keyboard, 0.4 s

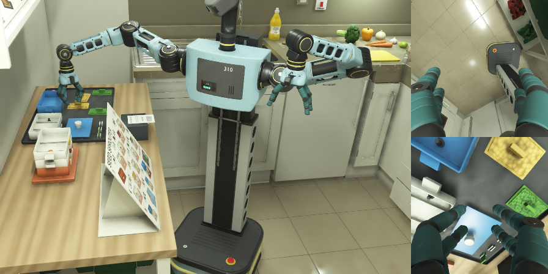R -581 834 1788, 6 100 -8, 77 0 63, 39, tips 19 -27 131, 19 27 131, -19 27 131, -19 -27 131. L 314 602 1320, 0 100 0, -89 0 45, 112, tips 19 66 131, 19 -66 131, -19 -66 131, -19 66 131. Base. Camera 927, 2 49 87, 100 -4 0

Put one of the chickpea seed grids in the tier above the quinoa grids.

R> a7 f14 w63 k1 e20 l1
